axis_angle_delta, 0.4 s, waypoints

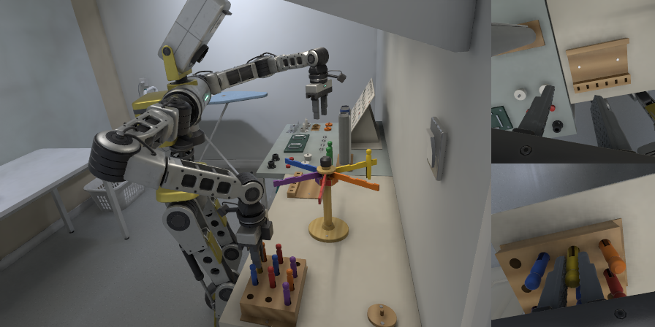R 246 -448 81, 0 0 -100, 29 96 0, 14. L 517 98 282, 1 0 -100, -66 -75 0, 45. Base. Camera 301 -1077 628, -7 91 -40, 99 2 -13

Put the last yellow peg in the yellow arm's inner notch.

right position: 3.3 2.5 14.9; rotation: 0.03 -0.02 1.00 4.6; gripper: 0.0
left position: 0.0 0.0 0.0
base: 0.0 0.0 0.0
